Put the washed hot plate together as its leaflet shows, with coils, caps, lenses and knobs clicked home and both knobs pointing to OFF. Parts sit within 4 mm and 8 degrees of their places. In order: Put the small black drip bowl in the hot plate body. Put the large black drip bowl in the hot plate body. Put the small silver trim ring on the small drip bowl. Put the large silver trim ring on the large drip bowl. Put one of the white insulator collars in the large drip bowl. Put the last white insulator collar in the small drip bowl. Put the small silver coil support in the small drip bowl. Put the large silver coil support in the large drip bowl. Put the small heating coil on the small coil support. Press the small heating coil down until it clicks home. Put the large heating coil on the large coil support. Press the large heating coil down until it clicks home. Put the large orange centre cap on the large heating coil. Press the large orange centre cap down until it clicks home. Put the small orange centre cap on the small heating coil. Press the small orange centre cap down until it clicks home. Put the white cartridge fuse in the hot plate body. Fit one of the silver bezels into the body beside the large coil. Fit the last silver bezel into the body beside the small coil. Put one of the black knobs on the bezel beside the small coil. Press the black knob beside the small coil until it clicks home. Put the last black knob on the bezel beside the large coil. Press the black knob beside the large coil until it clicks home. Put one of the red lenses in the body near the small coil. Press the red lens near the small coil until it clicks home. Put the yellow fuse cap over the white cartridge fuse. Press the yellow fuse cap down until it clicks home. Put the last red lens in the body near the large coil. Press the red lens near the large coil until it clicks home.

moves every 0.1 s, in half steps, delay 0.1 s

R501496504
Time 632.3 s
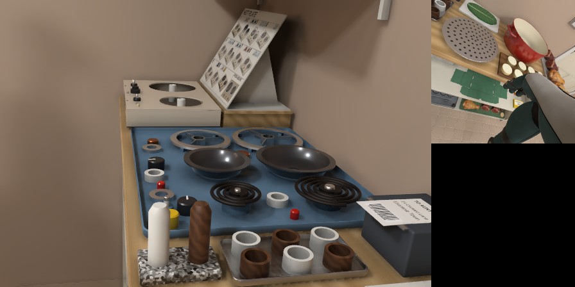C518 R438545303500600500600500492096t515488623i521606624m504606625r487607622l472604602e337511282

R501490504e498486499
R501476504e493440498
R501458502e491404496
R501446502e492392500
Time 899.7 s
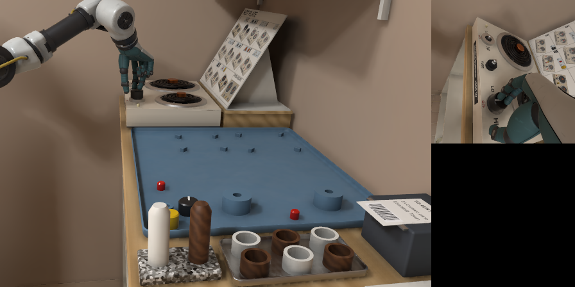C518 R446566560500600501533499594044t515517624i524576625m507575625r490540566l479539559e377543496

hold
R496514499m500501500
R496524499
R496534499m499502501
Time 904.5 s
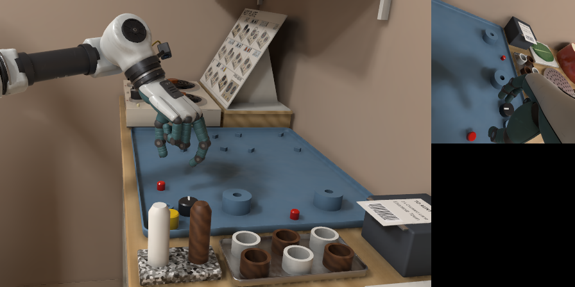C518 R489571438500600501588501453050t515514624i524579625m506580625r490540566l479539559e393531415

R523526427498532501500
R514532455500520500500
R505528480499510498500
hold
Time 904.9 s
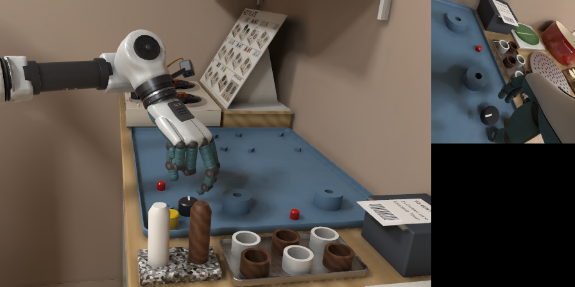C518 R493578427500600501579501439050t515514624i524579625m506580625r490540566l479539559e394532418

R496500501498502501500
hold
hold
R499508502499498498500
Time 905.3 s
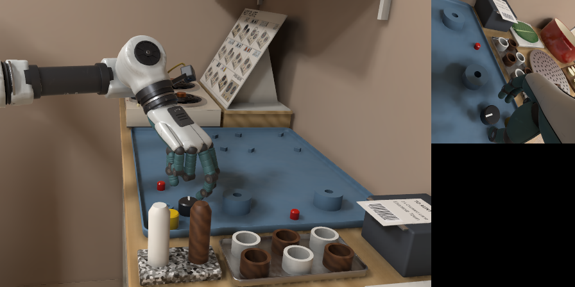C518 R493578427500600500579500438050t515514624i524579625m506580625r490540566l479539559e394533419

R499518502
R498524501
R499522502t500505500i500495500m500495500
R498518501
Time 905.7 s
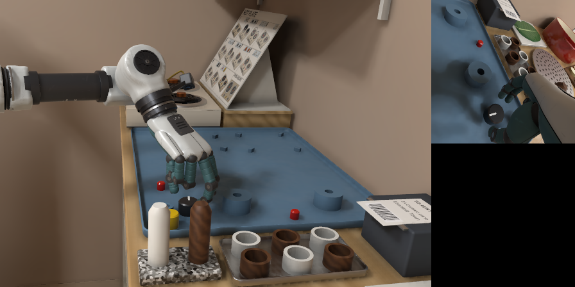C518 R493583427500600500579500439049t515515624i524578625m506579625r490540566l479539559e393535421

R499514502i500495500m500495500
R498508501t500504500i500495500m500495500
R496504501t500504500i500495500m500495500
Rt500504500i500495500m500495500
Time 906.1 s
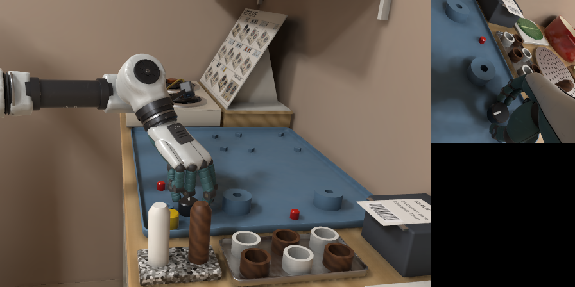C518 R493586427500600500579500439036t515521624i524571625m506572625r490540566l479539559e393536422

Rt500504500i500495500m500495500
Rt500504500i500495500m500495500
R498496501t500501500i500499500m500499500
Rt500507499i499498499m500498499r500500499
Rt501513497i499496498m500496498r500500497l500500497
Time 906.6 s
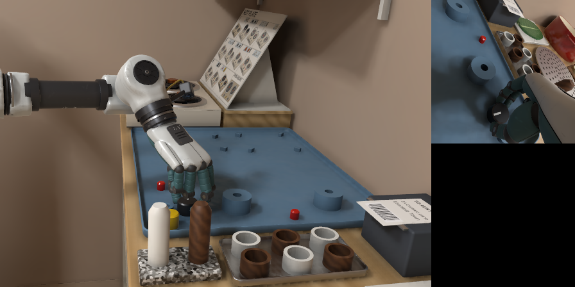C518 R493586427500600500579500439032t515521625i524568626m506568626r490540566l479539559e393536422

Rt501516496i499493498m500494497
Rt501514497r500500497
Rt500514497i499492499m500492498r500500497l501501498
Rl501501498
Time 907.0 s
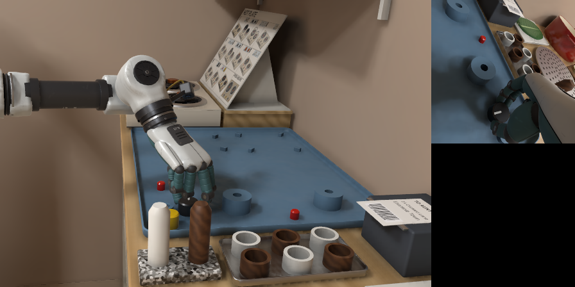C518 R493586427500600500579500439029t516524624i524568625m506568625r490540562l479539556e393536423

Ri499492498r500500497l501501498
Rl500500498
R498494501r500501497l500500498
R497480503500498500500
